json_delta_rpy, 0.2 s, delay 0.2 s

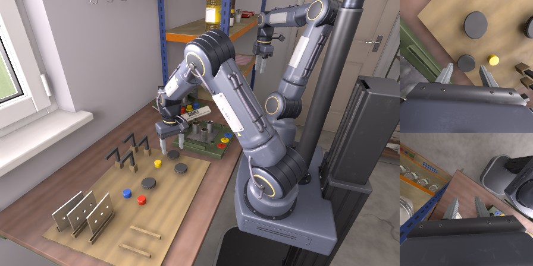R 191 -484 1113, 0 0 -100, -58 82 0, 40. L 445 18 917, 1 0 -100, 65 76 1, 64. Base. Camera 112 713 1482, 26 -80 -54, -95 -31 2

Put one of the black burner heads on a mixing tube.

{"left": {"position": {"x": -1.1, "y": 0.9, "z": -12.1}}}
